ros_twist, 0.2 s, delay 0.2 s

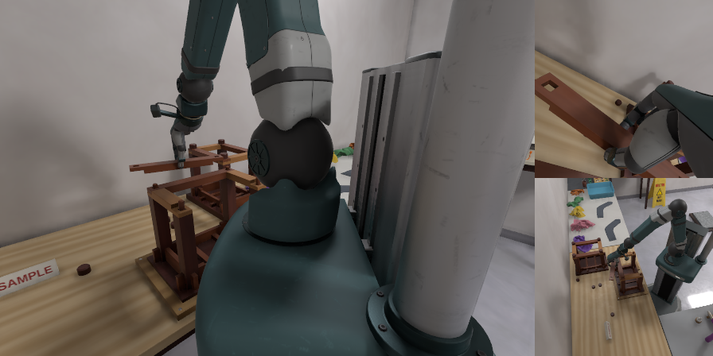R 382 -321 1069, 9 6 -99, 57 -82 1, 15, tips 15 26 124, 16 68 125, 7 44 63. Base. Camera 49 350 1267, 11 -94 -33, -99 -12 0

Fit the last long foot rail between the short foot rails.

twist: {linear: {x: -0.008, y: 0.006, z: 0.008}, angular: {x: -0.02, y: -0.01, z: -0.01}}
gripper: {position: 0.000}
thumb: {thumb_x: 0.000, thumb_y: 0.000, thumb_z: 0.000}
index: {index_x: 0.000, index_y: 0.000, index_z: 0.000}
middle: {middle_x: 0.000, middle_y: 0.000, middle_z: 0.000}
cmd_vel: {linear: {x: 0.000, y: 0.000}, angular: {z: 0.00}}
